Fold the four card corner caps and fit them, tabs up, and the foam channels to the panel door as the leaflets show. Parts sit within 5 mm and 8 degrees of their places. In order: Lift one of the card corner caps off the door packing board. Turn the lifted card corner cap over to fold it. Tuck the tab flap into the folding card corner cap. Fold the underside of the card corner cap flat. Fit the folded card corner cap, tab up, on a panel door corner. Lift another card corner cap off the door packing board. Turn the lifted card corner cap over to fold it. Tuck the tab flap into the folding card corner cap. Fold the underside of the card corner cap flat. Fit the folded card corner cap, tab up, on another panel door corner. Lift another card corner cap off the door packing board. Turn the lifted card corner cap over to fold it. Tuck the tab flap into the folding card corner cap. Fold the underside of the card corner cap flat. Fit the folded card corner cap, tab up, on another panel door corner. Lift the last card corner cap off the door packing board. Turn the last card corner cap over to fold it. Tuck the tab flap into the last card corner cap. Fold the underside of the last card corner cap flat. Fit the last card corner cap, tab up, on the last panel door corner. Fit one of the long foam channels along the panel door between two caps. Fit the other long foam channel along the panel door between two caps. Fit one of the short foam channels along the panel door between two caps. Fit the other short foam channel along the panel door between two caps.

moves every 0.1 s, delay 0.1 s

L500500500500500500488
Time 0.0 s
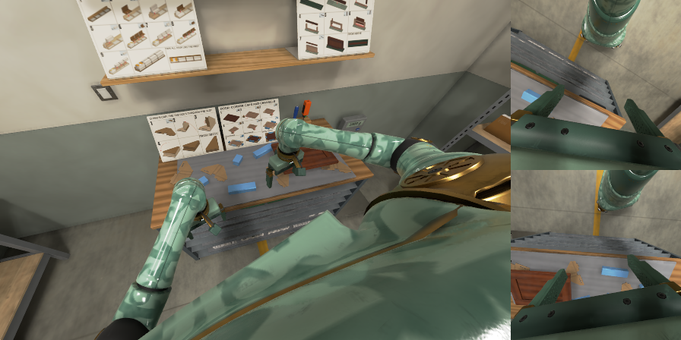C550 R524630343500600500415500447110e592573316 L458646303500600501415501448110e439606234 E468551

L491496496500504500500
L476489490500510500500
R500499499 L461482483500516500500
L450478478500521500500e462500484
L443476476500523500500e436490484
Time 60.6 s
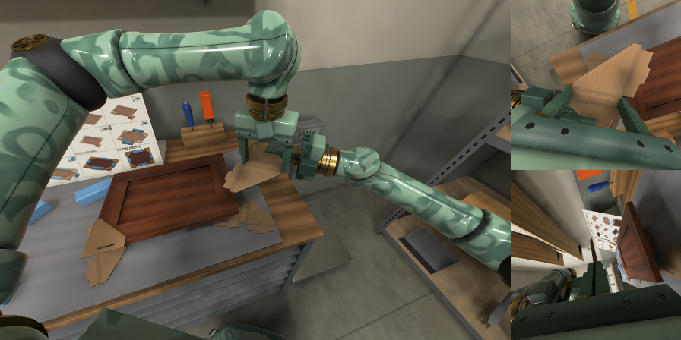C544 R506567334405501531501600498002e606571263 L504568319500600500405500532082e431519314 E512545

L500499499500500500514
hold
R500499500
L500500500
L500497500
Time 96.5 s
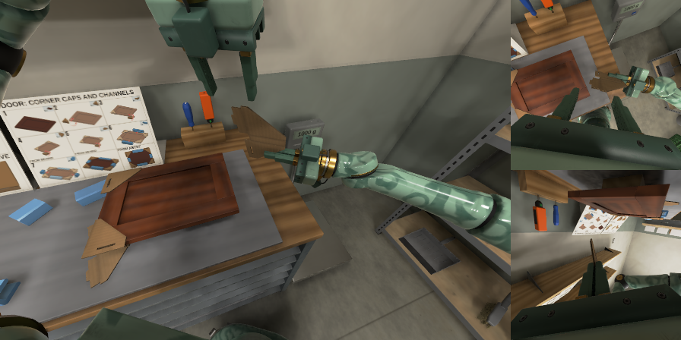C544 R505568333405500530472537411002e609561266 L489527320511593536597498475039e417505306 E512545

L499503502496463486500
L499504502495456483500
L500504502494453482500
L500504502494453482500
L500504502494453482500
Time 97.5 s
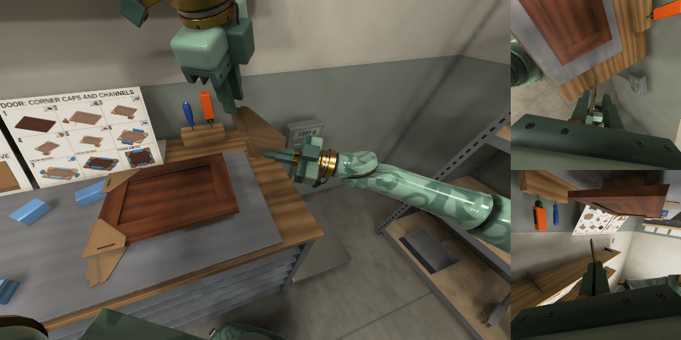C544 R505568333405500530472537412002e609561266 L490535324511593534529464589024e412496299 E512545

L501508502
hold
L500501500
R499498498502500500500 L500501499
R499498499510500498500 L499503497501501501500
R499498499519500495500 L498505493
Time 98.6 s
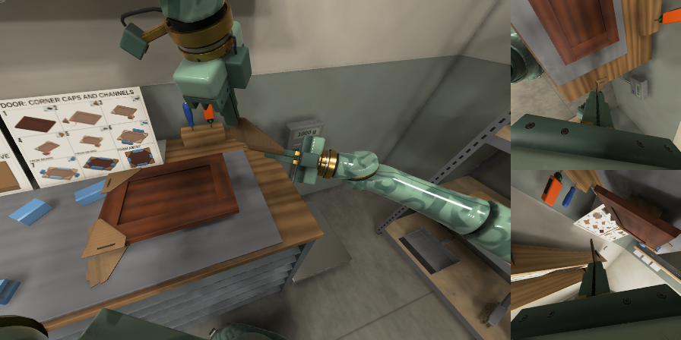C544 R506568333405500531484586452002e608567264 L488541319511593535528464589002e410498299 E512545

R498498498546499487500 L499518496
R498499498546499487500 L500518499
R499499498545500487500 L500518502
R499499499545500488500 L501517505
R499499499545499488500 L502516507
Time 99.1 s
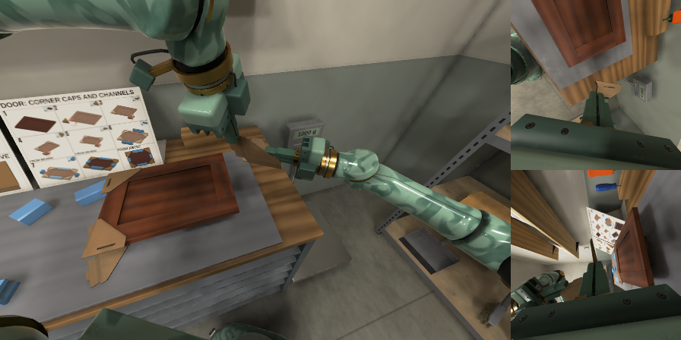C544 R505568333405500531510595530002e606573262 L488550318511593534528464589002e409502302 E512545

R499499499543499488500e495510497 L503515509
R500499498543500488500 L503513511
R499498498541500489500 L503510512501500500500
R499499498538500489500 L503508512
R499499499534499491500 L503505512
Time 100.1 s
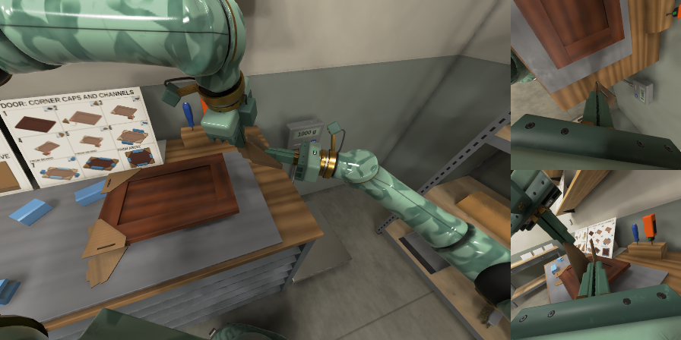C544 R505568333405500531531510594002e602580261 L491558327511593535528464589002e412508306 E512545

L500500500501502501500
L500499499502513505500
L500498498503525510500
L500500498504536513500
L501501499505542516500
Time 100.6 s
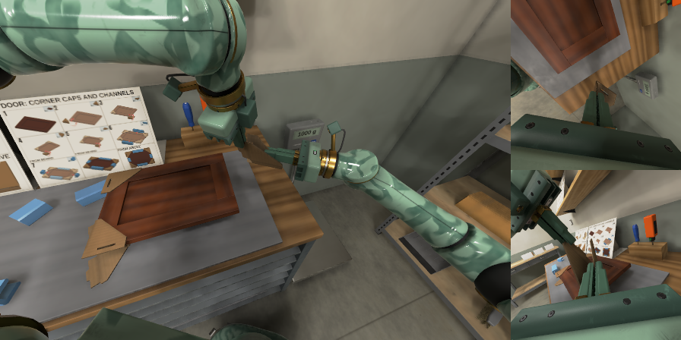C544 R505568333405500531530511595002e602580261 L491557326511593535552464578002e412510307 E512545

L502503499505545517500e503520509
L503504498504547518500
L504505497504547518500
L504506497503546517500
R500497499503500501500 L504507497503543516500
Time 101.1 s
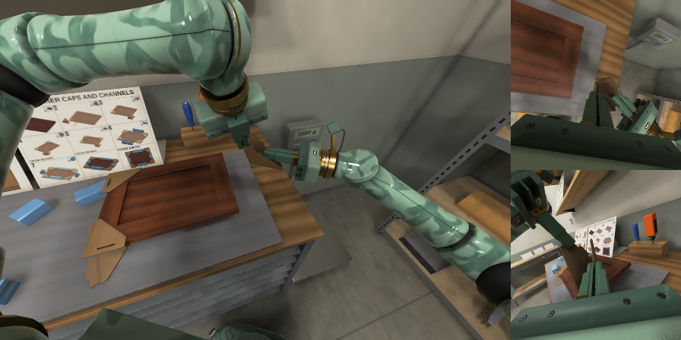C544 R505568333405501531531511595002e603580261 L492558326511592537598485510002e415518311 E512545

R500498499505500500500 L504508499503536514500
R500498499510499499500 L503509502502522508500
R500498499514499497500 L502508505500508503500
R499498499511499498500 L500506504
hold
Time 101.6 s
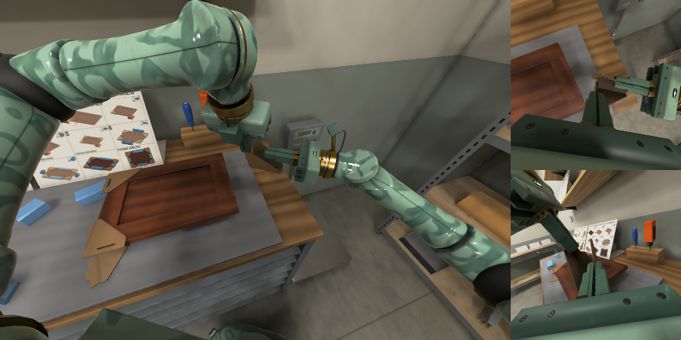C544 R505568333405501531531495595002e602581260 L494561327511593535595501468002e417524313 E512545

R500498498
hold
hold
hold
R500498499508499499500 L500503503
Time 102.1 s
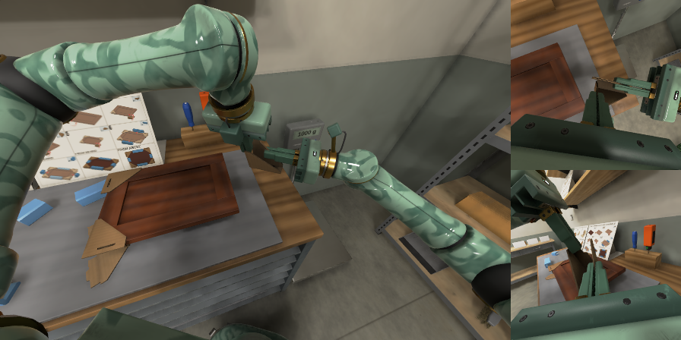C544 R505568333405500531531494595002e602581260 L494562327511593535595501468002e417524313 E512545

R500498499515499496500 L501504506
R500499499517500496500 L502504507
R500499499515500497500 L501503506
R500498498512499497500 L501502505
R500498498510499498500 L501501504
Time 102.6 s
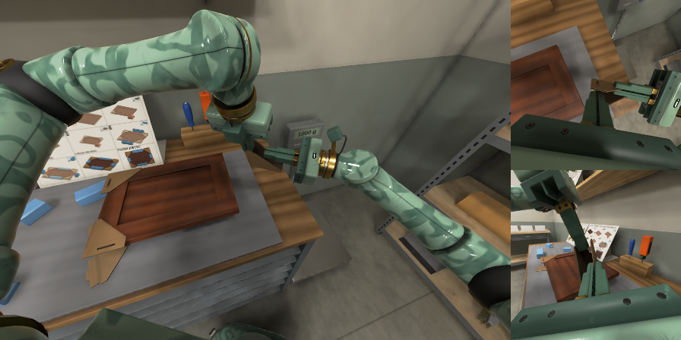C544 R505568333405500531530470591002e601582260 L495563330511593535595501468002e417525313 E512545

R500498498506499499500
R500498498 L500502501500500501510
L499501501499500500508
hold
L499500500500499500500
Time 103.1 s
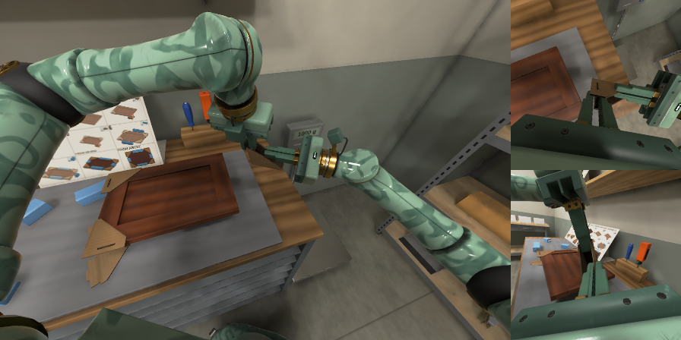C544 R505567333405500531529463588002e600583260 L495563331511593535595501467010e417526314 E512545

L500498499
L499491496
L498484492
L497479490
R500501499500500500500 L497482489
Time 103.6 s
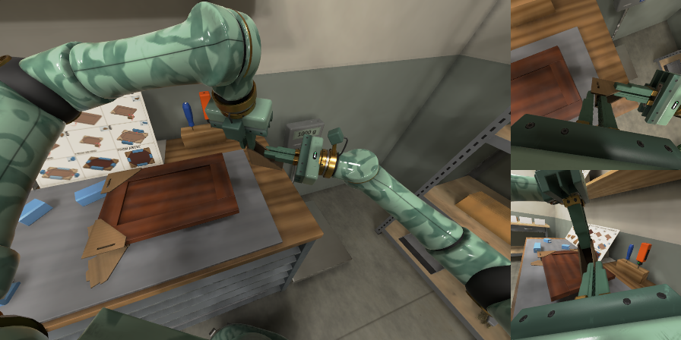C544 R505567333405499530528463588002e600583260 L495559329511593535595501468010e417521312 E512545

L494496480
L491510473
L494519483
L500521500
L504512512
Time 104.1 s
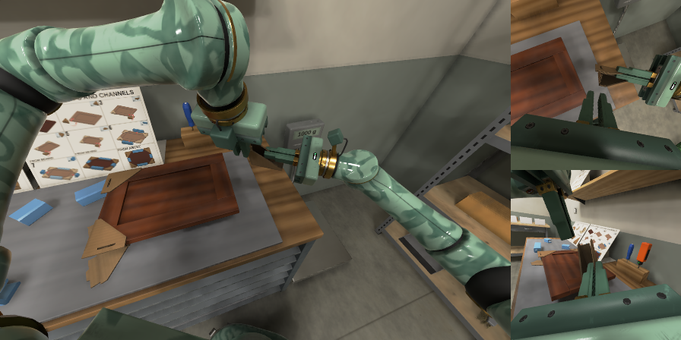C544 R505568333405499530528463588002e600583260 L492563321511593535595501468010e415522312 E512545

L505501515
L503496509
L500496501
L498489493
R499500499502500499500 L496482488500502500540
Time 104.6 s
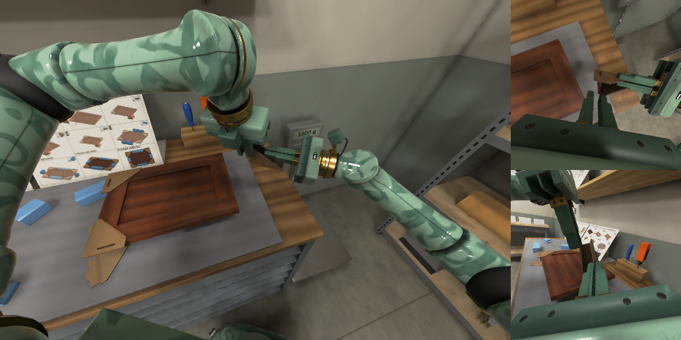C544 R505568333405499531529463588002e600583260 L493562325511593535595501468010e416522312 E512545

R500499499513500496500 L498486493499513503540
R500499499526500492500 L500494503497526506540
R500500500537500489500 L502499511495538509540
R499500501545500487500 L502499515494546511540e509523507
R500499500549500485500 L502498515494550512520e515522508
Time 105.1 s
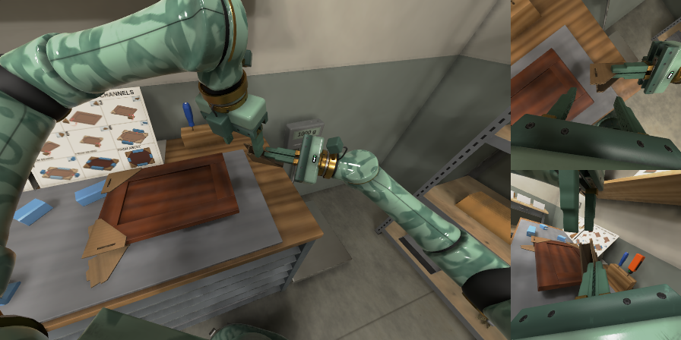C544 R505568333405499530521427565002e598586259 L493557325514596525573507432095e416526313 E512545

R500499499548500485500 L501498514494550512500
R500499499541500487500 L501498515494550512500
R500499500531500491500 L501498515494548511500e521496504
R500500500518500495500 L500498513495542510500
R500500499 L499498510497532508500
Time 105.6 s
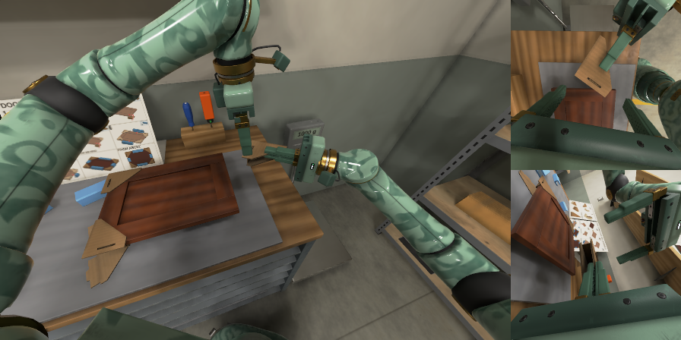C544 R505568333405499530501400501002e596588258 L494557333505600503492504400104e426529316 E512545

L499499505499518504500
R500499499500500500500 L500499501500506501500
hold
hold
hold
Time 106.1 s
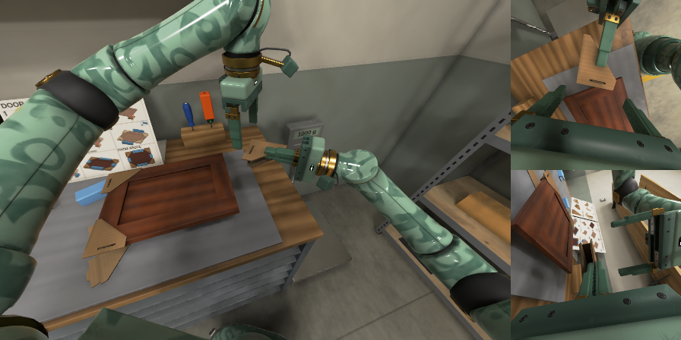C544 R505568333405499530500400499002e596588258 L494556335500600501470501405104e429529316 E512545

R500500500
hold
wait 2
L500510500500500501496
L500520500
L501526501501500501500
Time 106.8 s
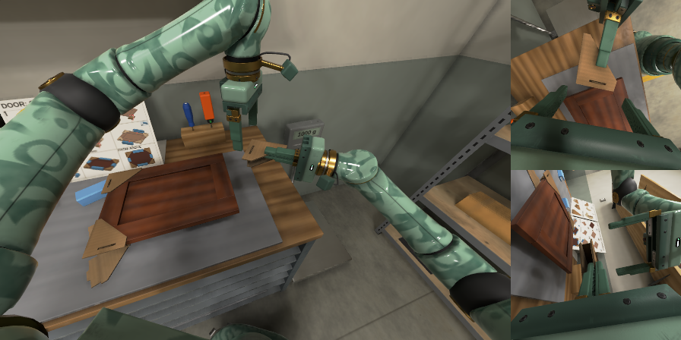C544 R505568333405499530500400499002e596588259 L494560335500600501470501405100e429532317 E512545

L500526500
L500522499
L500516500
L500508500
L500503499500500500479
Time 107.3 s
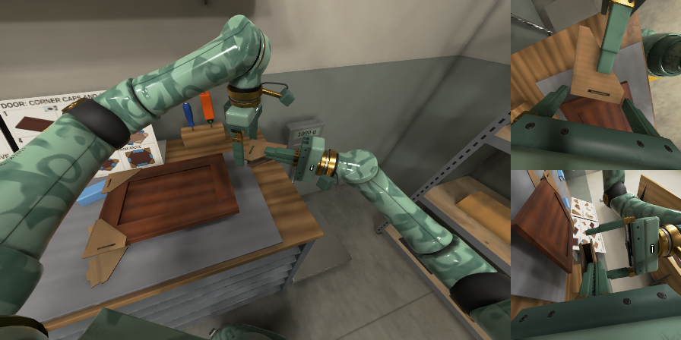C544 R505568333405499530500400499002e596588258 L494570336499600502470501405100e428540317 E512545

hold
hold
hold
R500499500500501500510 L500499499500500500495
R500499500500501500507
hold
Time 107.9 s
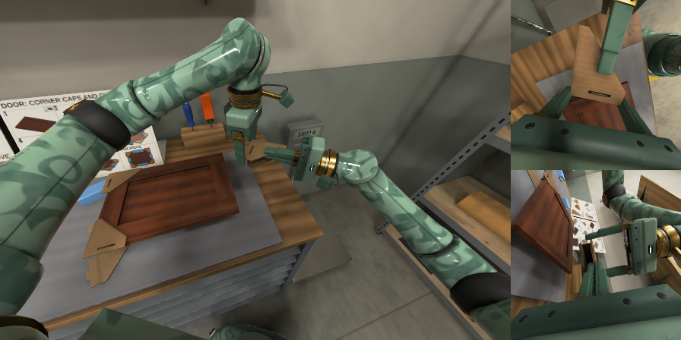C544 R505568333405499530500400499009e596588258 L494570336499600502470501405084e428540317 E512545

R500500499
R502500499
R510500496
R520500493
R530499490
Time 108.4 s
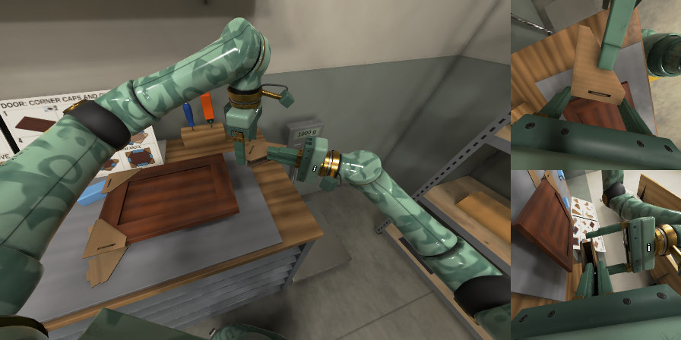C544 R509568332405499531500400499008e599588256 L494570336499600502470501405084e428540317 E512545

R536499488496500501522 L500500499500498500500
R534500489478500507500 L500501495500486500500
R530499490459500513500 L500503490500472500500
R525499491448499516500 L501504485500460500500
R524499491445500517500 L501505482500451499500
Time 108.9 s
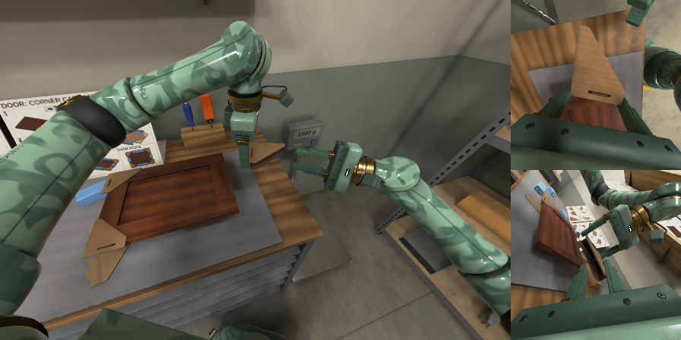C544 R526568326405500531515413547030e610585246 L494572332499600502506502400084e426537317 E512545

R523499491446500517500e520485487 L501505481500448499500
R522499491446500517500e520483487 L501505480500447499500
R521499493445500517500 L501505480500447499500
R519499493444500518500 L502506480500446499500
R513499495445500517500 L502506480500446499500
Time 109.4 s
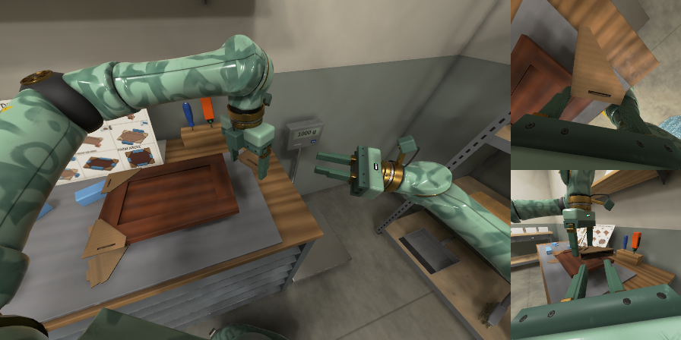C544 R537567322405500532532499595030e619577239 L494575322499600501585501448084e423527315 E512545

R507499497446500517500 L501505481500447499500
R505500498446500517500 L501505481500447499500
R504500498446500517500 L501505481499447499500
R504499498445500517500 L501505481499446500500
R504499498447500517500e508483500 L501505481499447500500
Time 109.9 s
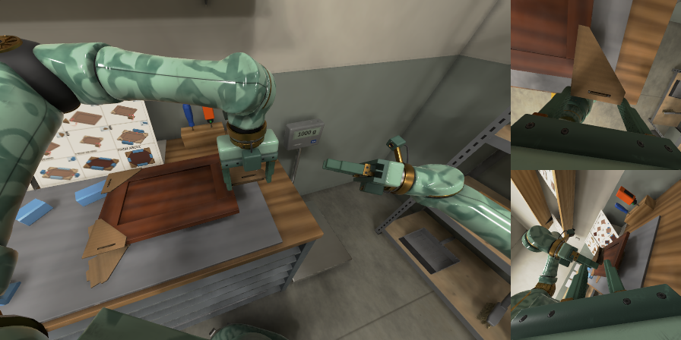C544 R540567321405500532517585550030e623570238 L495578312500600501591500540084e423517313 E512545

R504500498454500515500 L502506480500447500500
R503500498465500511500 L502506480500447500500
R501500499480500505500 L501505480499447499500
R500499499 L501507481499447499500
L501518483499449499500
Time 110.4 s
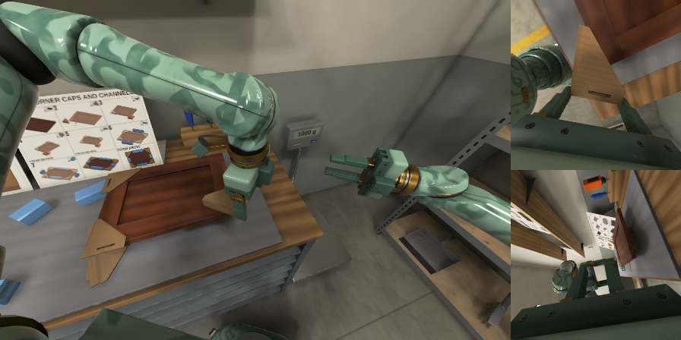C544 R542567321405500532500600499030e626564238 L495582302500600500518500598084e426506309 E512545

L501531486499455500500
L500537491500469500500
L500536496500484500500
L500522499500494499500
hold
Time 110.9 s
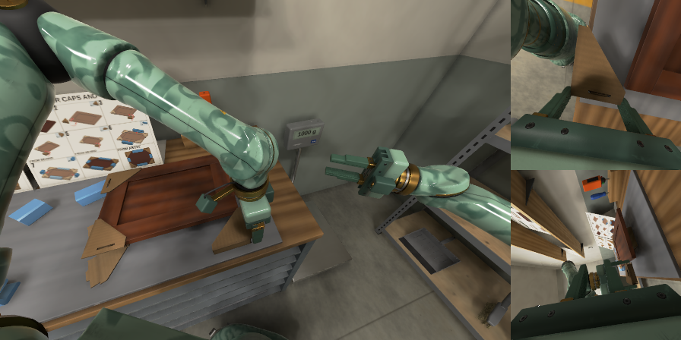C544 R541567320405500532500600500030e626564238 L496598298500600500470500595084e433509311 E512545

R500499499500500501500 L499500499
hold
R500500500500500500500
hold
hold
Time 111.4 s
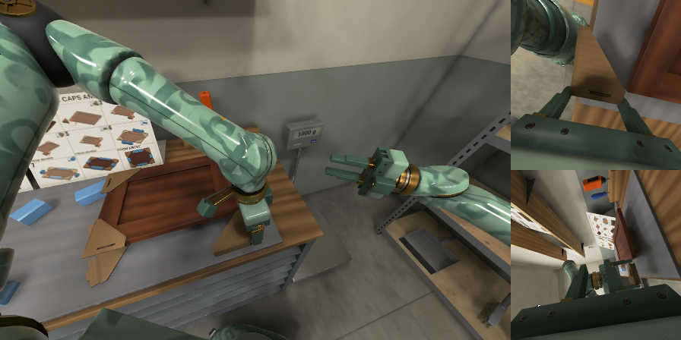C544 R542567321405500532500600500030e625565238 L496598298500600500470500595084e433509311 E512545

hold
L500501502493500498500
L500502504487501496500
L498502506484501495500
L497501506485500495500
L497501506489500496500
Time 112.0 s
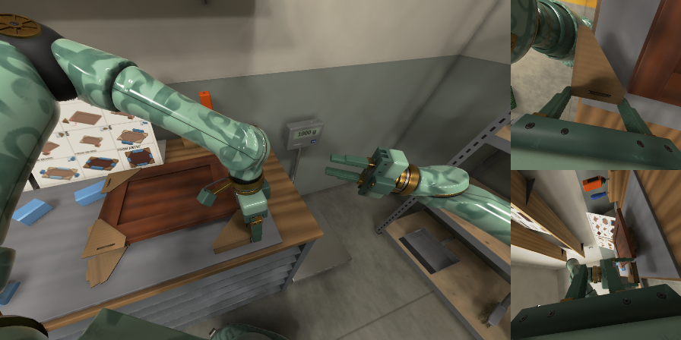C544 R542567321405500532500600500030e626565238 L495599300505598482472519594084e425517313 E512545

L497503506495500498500
L498504505499500500500
L499505503503500501500
L500505503509500502500
L499506505515500503500
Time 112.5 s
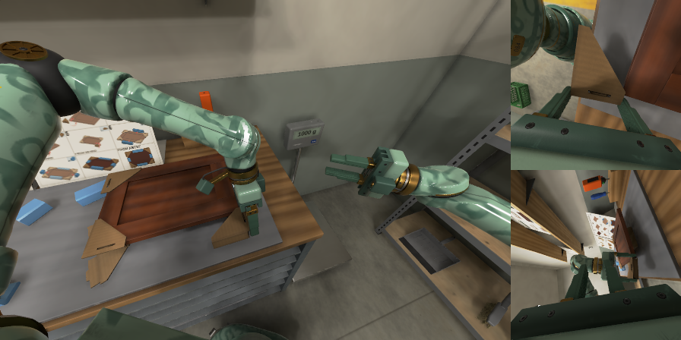C544 R542567321405500532500600500030e625565238 L494601303507597478472523593084e424519314 E512545

L496505510516500503500
L494504515513500502500
L492502520509499500500
L491500523505499499500
L492499523503500499500
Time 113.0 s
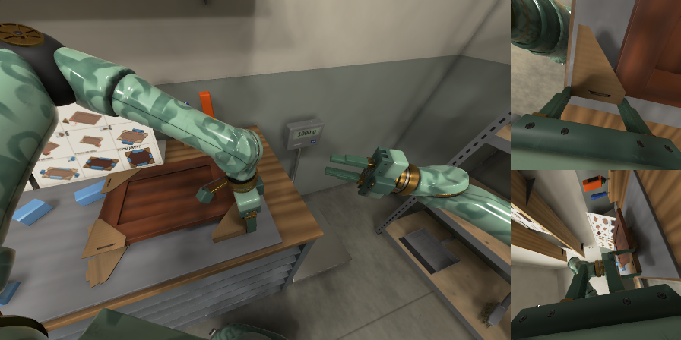C544 R542567321405500532500600500030e625565238 L492603310505600500471502596084e423516313 E512545

L493500519501500499520
L495500511
hold
hold
L500498500502500501500
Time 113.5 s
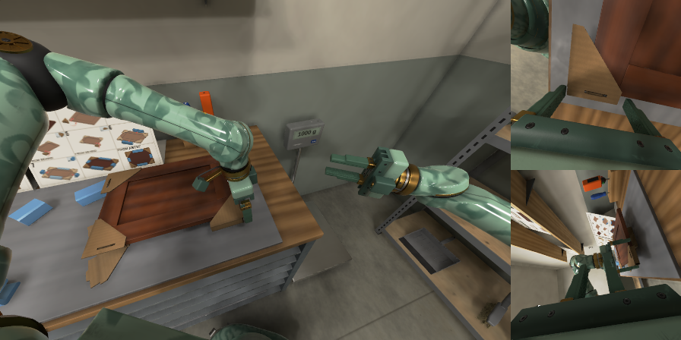C544 R542567321405500532500600500030e626565238 L490603317506600501471501596104e421518312 E512545

L500494500507500506500
L498491500512499510500
L488492497510499508500
L477496496
L472499499501500501500
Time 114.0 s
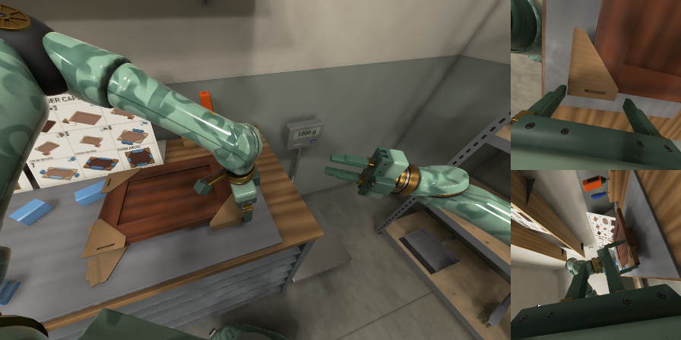C544 R541567321405500532500600500030e625565238 L486600316496599514471486594104e423511311 E512545

L474500504
L482500506
L489500506
L493500505
L495500504
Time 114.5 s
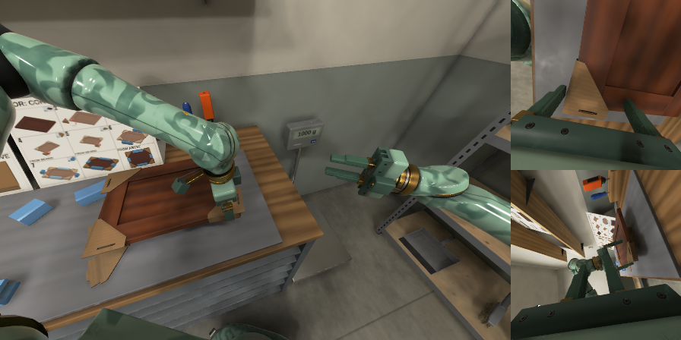C544 R542567321405500532500600500030e625565238 L477600319495599514471485595104e415512309 E512545

L497499502
hold
L501498498
L502496496
L502489495
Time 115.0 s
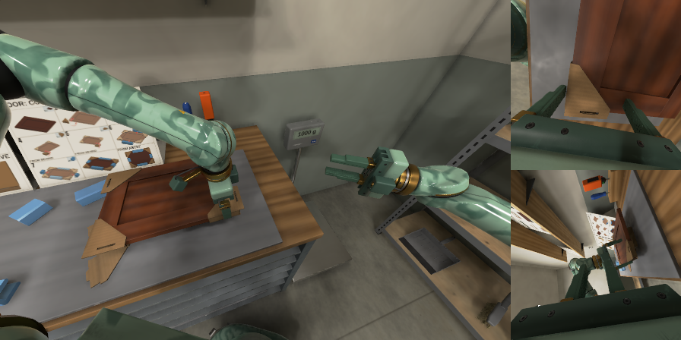C544 R542567321405500532500600500030e625565238 L476600319495599514471485595104e414511308 E512545

L501484496
L500488498
hold
hold
hold
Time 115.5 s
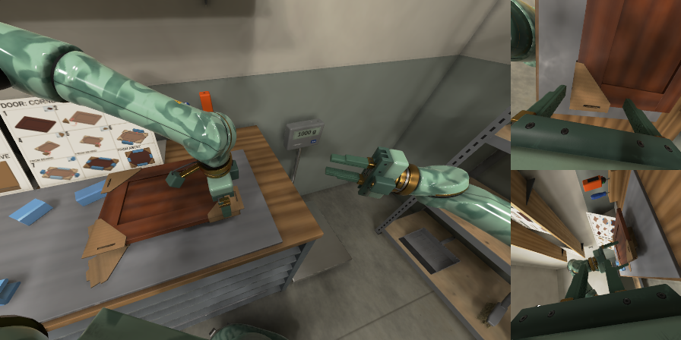C544 R542567321405500532500600500030e625565238 L476595318495599514471485594104e414508307 E512545

hold
hold
hold
L483499500500486498496
L466498501500471496500e465503486
L449497502500459495500e445519479
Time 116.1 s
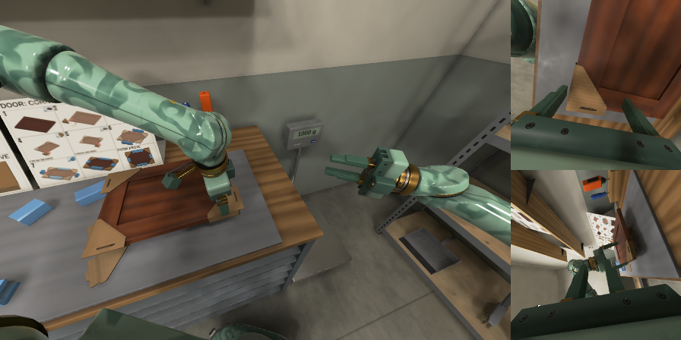C544 R542567321405500532500600500030e625565238 L469595318495599513452486587100e407509304 E512545

L441498502500452495500e436531472
L437498502500448495500e435535463
L437497501500447495500e442534456
L438498498500447495500e451532452
L438499496500447496500e457533449
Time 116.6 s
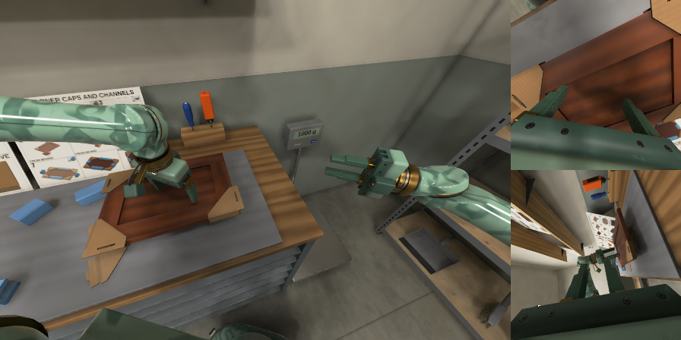C544 R542567321405500532500600500030e626565238 L439594320496600509401495516100e376526285 E512545

L437499492500446496500
L438499489500446497500
L440500485500447497500
L441500483499446498500
L441500480499447498500
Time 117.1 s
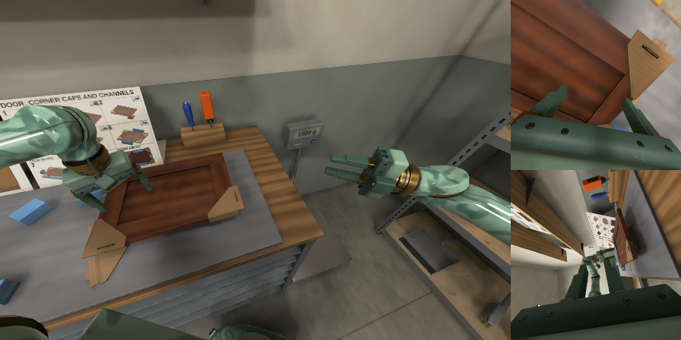C544 R542567321405500532500600500030e626565238 L408593314497600506431502428100e362543256 E512545

L441501477499447498500e497527451
L442501474499447499500e500522453
L443501474499447499500e502510458
L443502473498446499500e501491459
Re500499500 L444501474498448499500e501475462
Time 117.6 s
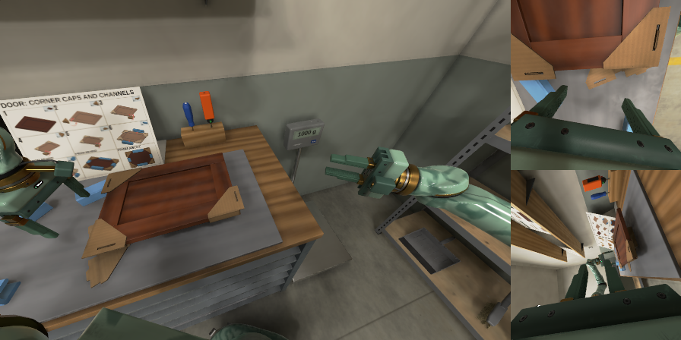C544 R542568321405500532500600500030e625565238 L378595302499600501520502402100e361551232 E512545

L452500477499456499500e502470471
L463499483500466500500e502472480
L479498492500481500500e501482491
hold
hold
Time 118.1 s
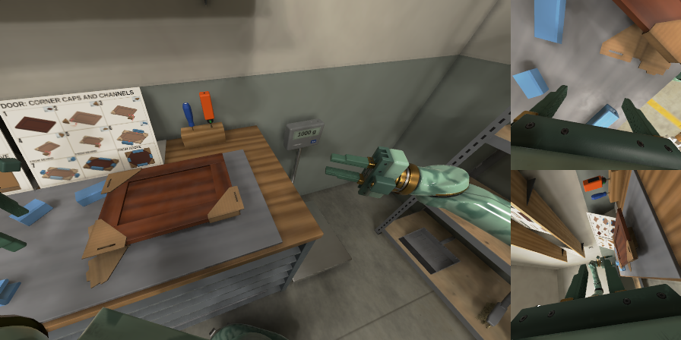C544 R542568321405500532500600500030e626565239 L362595296501600500565500424100e362540223 E512545

hold
hold
hold
B502496500
B508485499
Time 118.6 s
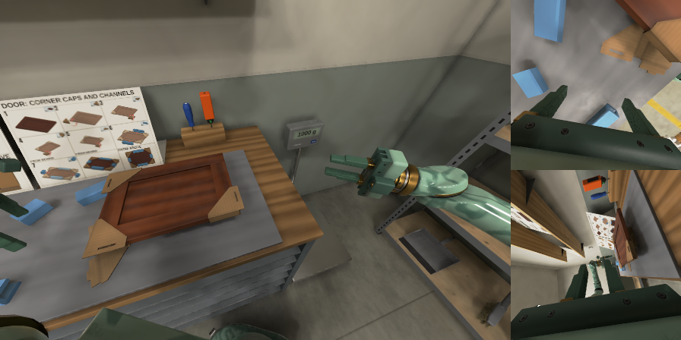C544 R542567321405500532500600500030e626565239 L362595296501600500565500424100e362540223 E512545

B515472499
B519463499
L503498500500500501500 B519463498
B515472499
B507486500
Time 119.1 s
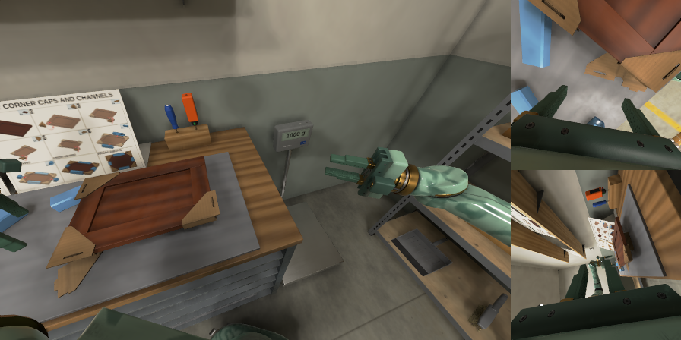C544 R541568321405500532500600500030e624564238 L362594295499600500565500424100e360540222 E512545

hold
hold
hold
hold
hold
